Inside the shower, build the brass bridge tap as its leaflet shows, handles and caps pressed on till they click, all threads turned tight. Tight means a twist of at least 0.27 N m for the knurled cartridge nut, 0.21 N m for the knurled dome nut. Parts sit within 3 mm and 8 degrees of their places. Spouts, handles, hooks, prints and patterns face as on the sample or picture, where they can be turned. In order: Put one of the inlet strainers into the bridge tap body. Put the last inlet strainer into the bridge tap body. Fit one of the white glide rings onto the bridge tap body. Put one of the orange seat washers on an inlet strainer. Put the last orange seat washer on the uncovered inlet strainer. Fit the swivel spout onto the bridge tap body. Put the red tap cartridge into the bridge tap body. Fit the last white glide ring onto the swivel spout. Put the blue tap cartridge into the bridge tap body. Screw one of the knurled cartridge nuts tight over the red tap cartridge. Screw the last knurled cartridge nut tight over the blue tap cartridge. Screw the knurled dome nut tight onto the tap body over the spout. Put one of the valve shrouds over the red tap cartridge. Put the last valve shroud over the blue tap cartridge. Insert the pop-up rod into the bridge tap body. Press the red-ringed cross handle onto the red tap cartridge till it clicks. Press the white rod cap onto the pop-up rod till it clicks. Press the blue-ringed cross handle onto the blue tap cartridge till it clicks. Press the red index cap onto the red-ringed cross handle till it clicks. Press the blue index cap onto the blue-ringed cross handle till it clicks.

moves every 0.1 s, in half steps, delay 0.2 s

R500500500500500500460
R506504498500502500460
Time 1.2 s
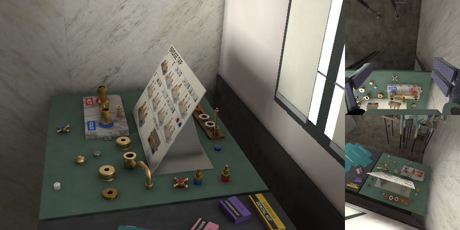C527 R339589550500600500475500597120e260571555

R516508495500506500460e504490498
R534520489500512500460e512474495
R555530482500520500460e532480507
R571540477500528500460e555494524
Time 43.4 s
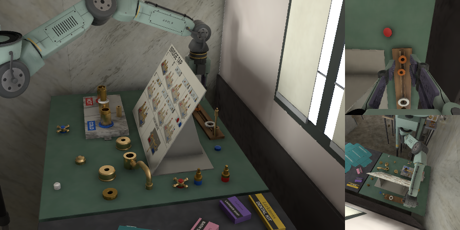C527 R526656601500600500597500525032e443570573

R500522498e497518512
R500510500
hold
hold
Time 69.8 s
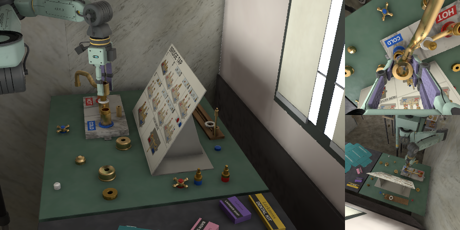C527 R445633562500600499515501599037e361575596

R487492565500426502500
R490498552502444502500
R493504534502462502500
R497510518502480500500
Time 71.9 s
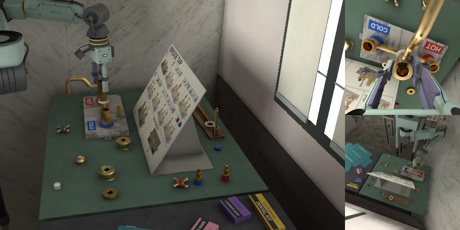C527 R441639580502600500447501585037e350577593

R500510498
hold
hold
R500514500500500504500
R500522500
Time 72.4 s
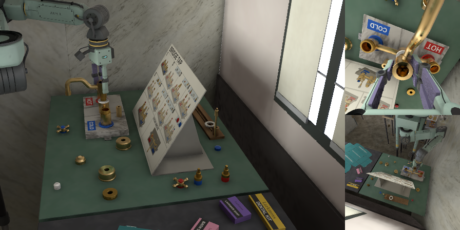C527 R441640580502600501447500585037e350578593

R500530500498500504500
R498534498
R498536500
R498536498
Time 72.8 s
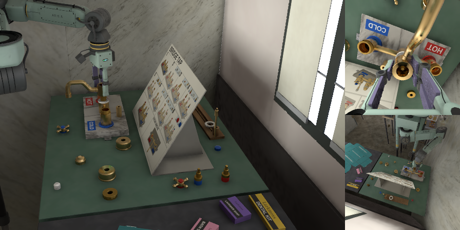C527 R441643580500600500447500585037e352579594

R500532500
R500528500
hold
hold
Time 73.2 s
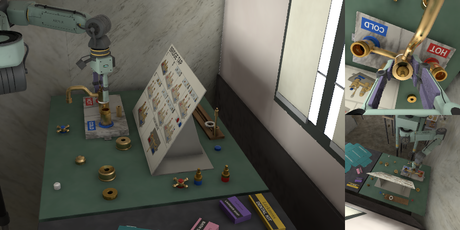C527 R441648580500600500447500585037e352581595

R498512498
R498508500
R498504500e498494498
R498500500500500500511
hold
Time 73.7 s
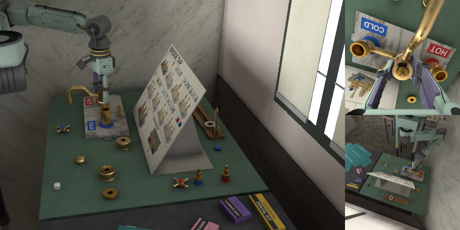C527 R441648580500600500447500585037e352582595

hold
R500500500
hold
hold
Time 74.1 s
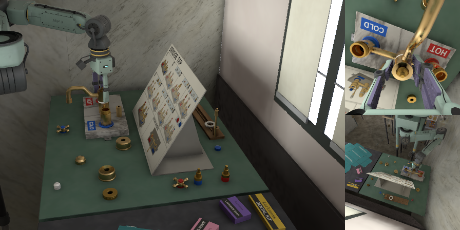C527 R441648580500600500447500585047e352581595

hold
R500488500
R500472500
R500452500
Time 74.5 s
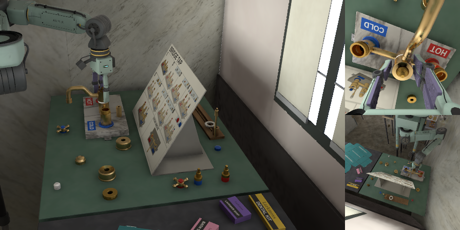C527 R441648580500600500447500585048e352581595

R500440500
R502450496500502500500
R504464490498506500479e508480494
R515470475498512502500
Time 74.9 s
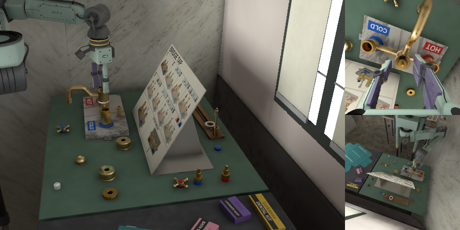C527 R441638580500600500447500585048e351577593

R528468457500518500500
R541468434500528500500
R550468416500534500500e583496524
R556472406500536500500e605506527
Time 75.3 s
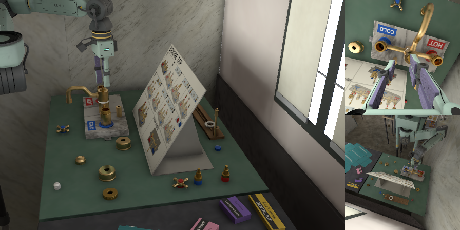C527 R445631573500600500456500590028e355573594

R558476404500536500500
R560478403498538500500
R560480405498538500500
R558482406500536500500e620496493
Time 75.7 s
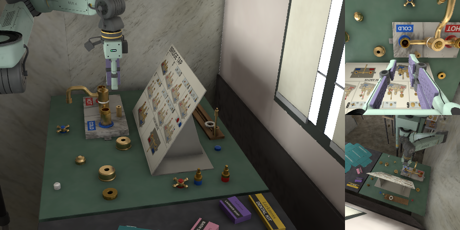C527 R457625554500600501481499598027e375573598

R560482407500536500500e629510488
R560484405498536498500e621506477
R560484407498536498500e612492463
R560484407500538500500e608486453
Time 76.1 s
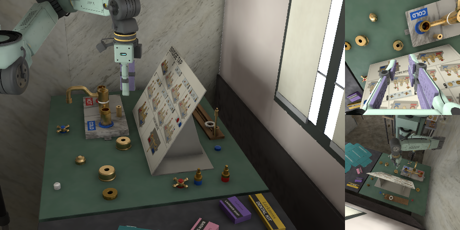C527 R469621534499600500508500600027e402571596

R560484407500538500500e607490445
R564486405498538498500e601492438
R564486407498536498500e593492434
R566486409498536498500e589498428
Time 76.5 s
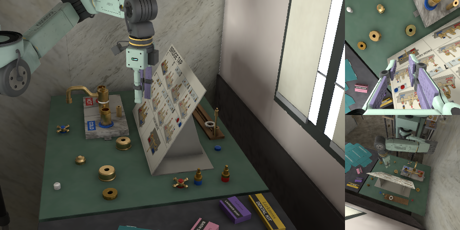C527 R482618514499600501535500594027e425569586

R568488411500536498500e583502426
R574490417500536498500e578506421
R580492419500538498500e574508415
R589500432498538498500e566514417
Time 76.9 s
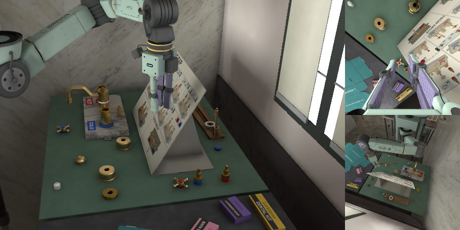C527 R495615494499600500558500581027e445568571

R599508444498538498500e560522419
R606518465498536498500e551528426
R611530479500536498500e545528426
R608540497500536498500e535526435
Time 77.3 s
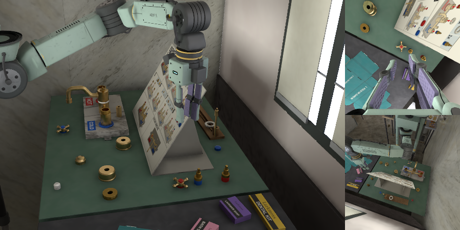C527 R514615480499600500578501562027e459571553

R604550509500536496500e531530443
R591564522500536496500e524540461
R573578531500538496500e519550483
R540592540500536498500e507552516
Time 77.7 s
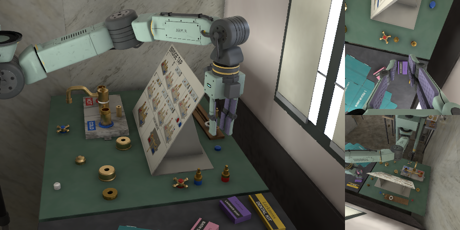C527 R535624479499600500592501540027e467577538

R510594542500534498500e498544542
R494582538500528498500
R491564526500522498500
R491546512498512498500
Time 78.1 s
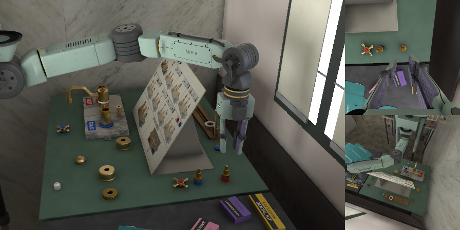C527 R542642486499600500599501515027e470587538

R496530504
R500516502500500500500
hold
hold
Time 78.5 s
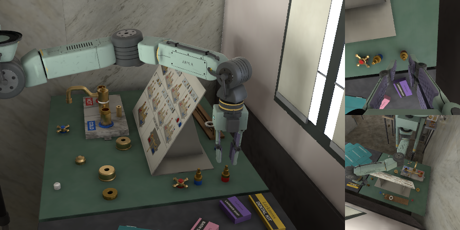C527 R541651488500600500600500508027e469593544

hold
Re498490500
Re496468496
Re494446490
Re491436486
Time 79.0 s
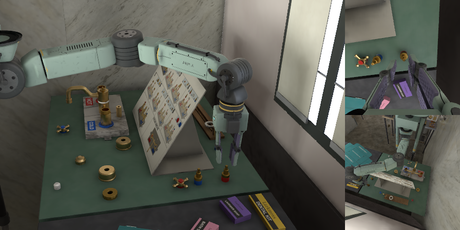C527 R541651488500600500600500508027e469592543

Re491436480
R500500500e491442476
Re489440470
Re489446468
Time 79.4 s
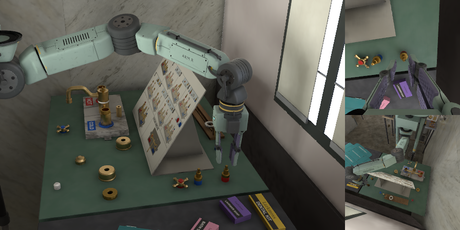C527 R541651488500600500600500508027e468580540

Re490452464
Re490454462
Re490458458
Re490462458
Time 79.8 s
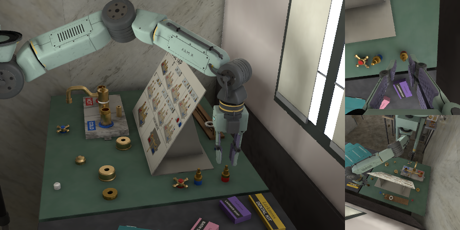C527 R541651488500600500600500508027e465569534

Re490468456
hold
R500500500e497492486
hold
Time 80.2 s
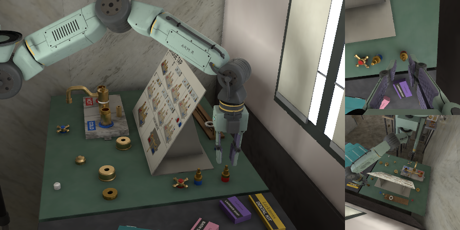C527 R541651488500600500600500508027e463561525

hold
hold
R502510502
R504522504e510518510
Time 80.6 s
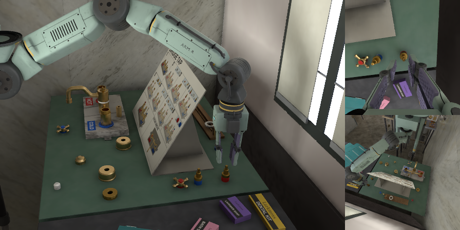C527 R541651488500600500600500508027e463560523

R504536502e513528517
R502544500e513532519
R500542500e511528515
R500530502e507520512
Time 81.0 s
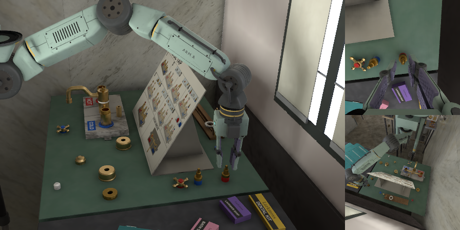C527 R541656489500600500600500508027e464563525

R500514500
hold
hold
R500498500500500500473
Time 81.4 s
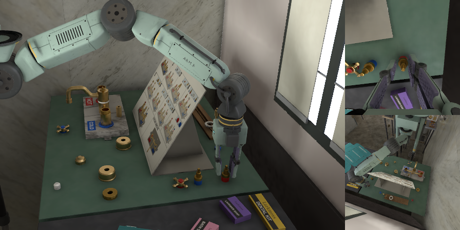C527 R541662489500600500600500508027e466568527

hold
hold
hold
hold
hold
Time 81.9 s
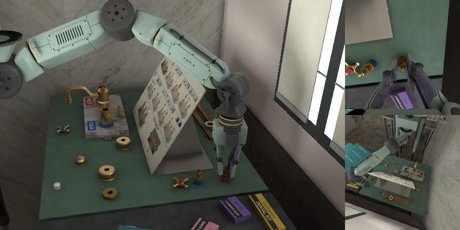C527 R541662489500600500600500508013e466568527

hold
hold
hold
hold
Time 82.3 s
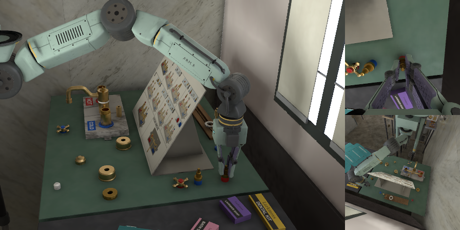C527 R541662489500600500600500508011e466568527

R500492500
R500484500e498500508
R500474500e497502516
R500470500e497502518
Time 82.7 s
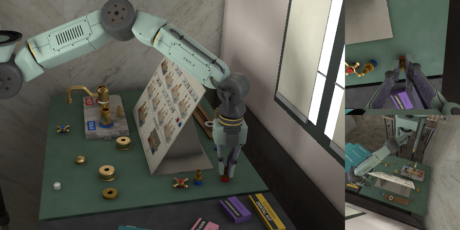C527 R541661489500600500600500508011e466568527

R500472500e497500514
R500480500e500502510
R500490500
R500496500
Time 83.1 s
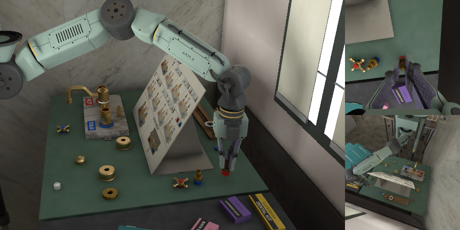C527 R541656489500600500600500508011e466568530

hold
hold
R500488498e502504504
R502472494e502506508
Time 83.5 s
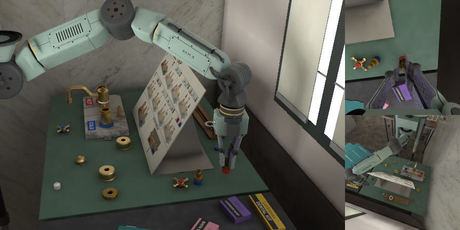C527 R541654489500600500600500508011e465568531

R505448484e502506506
R503430474e502504500
R493414468e500500500
R478404465e498496506
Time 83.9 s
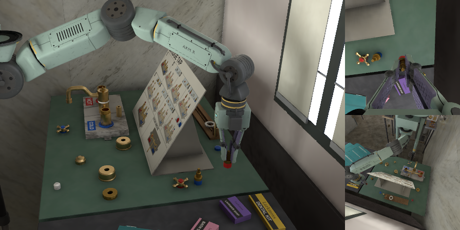C527 R542647486500600500600500508011e466569532

R453408472e489490528
R431422483e482490547
R414438498e477498567
R401450512e477510577
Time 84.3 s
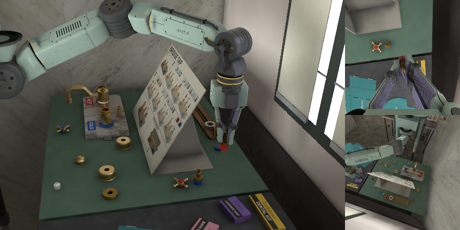C527 R535628480501600500600499508011e464567535

R399458526e470514583
R400466538e468520583
R406476554e458514582
R413486568e446504582
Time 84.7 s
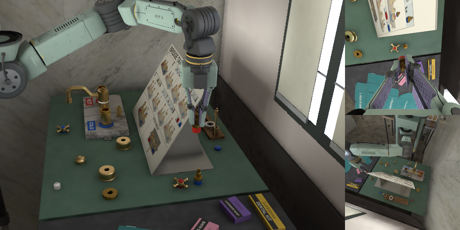C527 R516617484502600500600498508011e459568550

R418494581e434500583
R424500585e428502581
R430506591e422508581
R434508591e421514575
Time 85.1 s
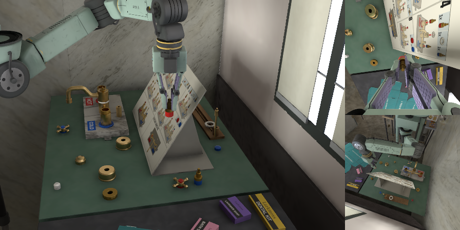C527 R498614498501600500600499508011e448569568

R436510595e415520572
R438510595e407510562
R440512595e401508556
R440512593e402516550
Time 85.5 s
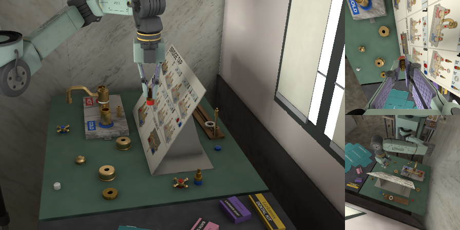C527 R485615518501600500600499508011e431572584

R440514595e402528546
R442514596e402534540
R442516596e393518529
R444516596e387502517
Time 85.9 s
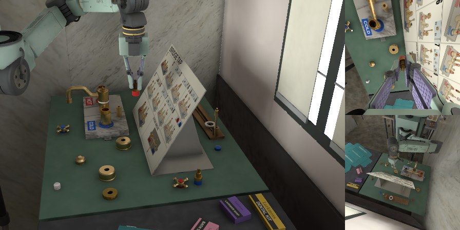C527 R473617538501600500600499508011e410576596

R444516596e389504509
R444516596e390498499
R444518598e394502493
R446518598e404514492
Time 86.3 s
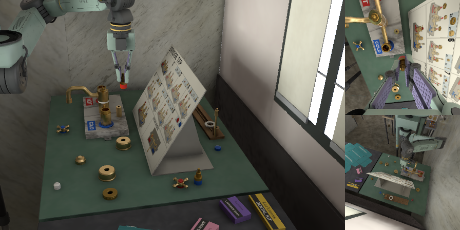C527 R461621558500600499600500508011e387579601

R446520594e411504484
R446522596e415502480
R446524596502498500500e427516483
R448530596e436534487
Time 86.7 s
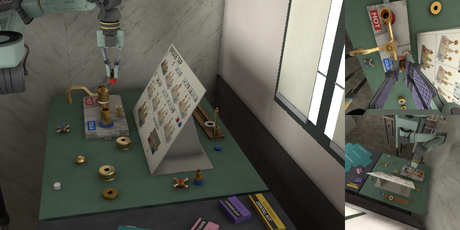C527 R450625578500600499600500508011e365581599

R452536588e448538490
R457538578e456534490
R467536557e470528493
R480532537e482520495
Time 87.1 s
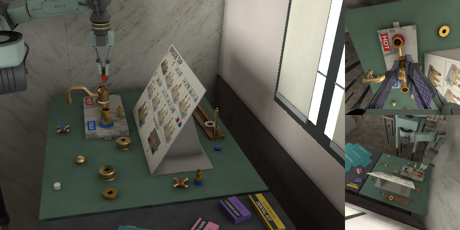C527 R439631597500600499600500509010e351586596

R491528516e492512498
R498522506
R500514500
hold
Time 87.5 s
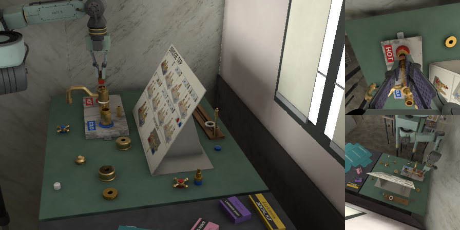C527 R435638604500600500600500509010e347591595

hold
hold
R500504498
R500510498
R500516498
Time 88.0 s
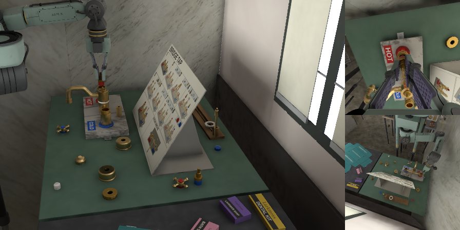C527 R435639604500600500600500509010e346592595

R500516498
R500516500
R500516500
hold
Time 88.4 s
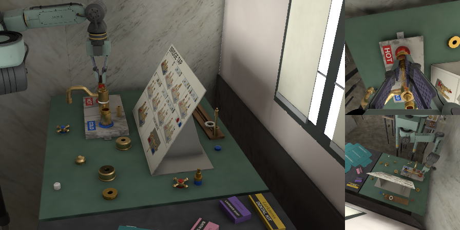C527 R435642603500600500600500509010e346593595

hold
hold
R500510500
R500520500
R500526498
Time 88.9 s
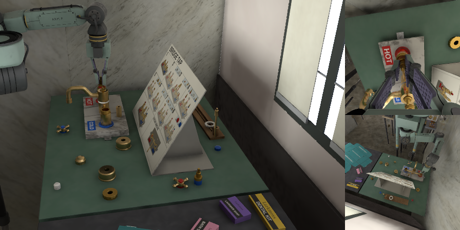C527 R435643603500600500600500509010e346594595

R500524498
R500516500
hold
hold
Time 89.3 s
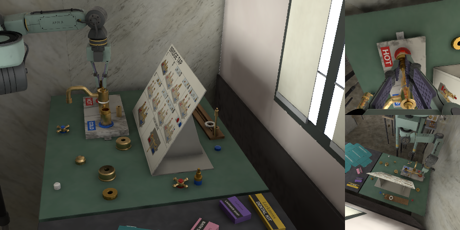C527 R435647603500600500600500509010e346596595

R500504500
R500500500500500500511
hold
hold
hold
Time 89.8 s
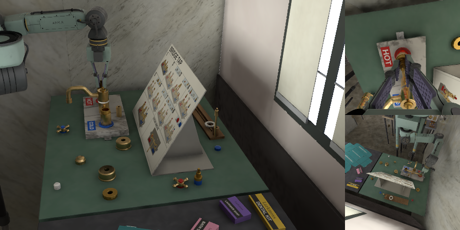C527 R435647603500600500600500509011e346597595

hold
hold
hold
R500488500e498484498
R500474500e500480498
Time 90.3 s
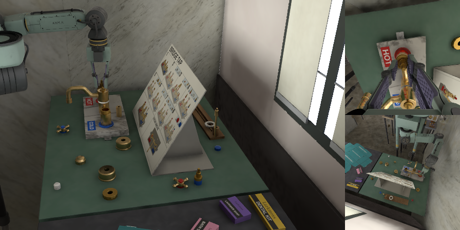C527 R435647603500600500600500509022e346597595

R500462500e502478498
R502460500500500500529
R514462505
R528466511
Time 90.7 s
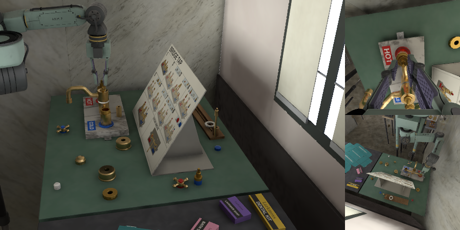C527 R435642603500600500600500509022e346593595

R553472520
R577476527e579478525
R599482532e597476526
R607488533e605484523
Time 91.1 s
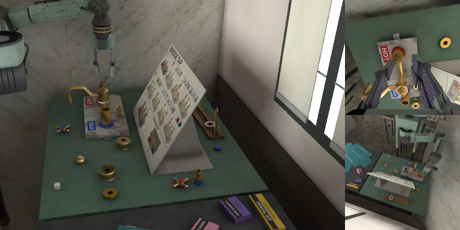C527 R441635606500600500600500509044e352590597

R609498529e607498519
R607504527e610500513
R609510525e606498505
R611514523
